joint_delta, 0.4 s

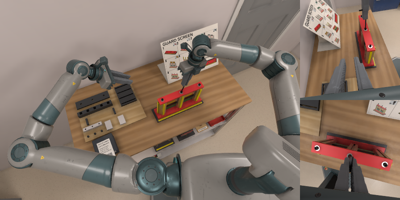R joints 92 11 -81 96 -83 93 -122, 548 69 276, -6 13 -99, 46 -88 -14, 5. L joints 93 84 -80 114 -58 65 -39, 523 359 353, 29 -64 -71, -91 -41 0, 22. Torso joints 790. Base. Camera 25 229 1084, 46 3 -89, 1 -100 -3

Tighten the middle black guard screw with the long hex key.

R531457462492484531726495 L501498500500499500503500 B500500500
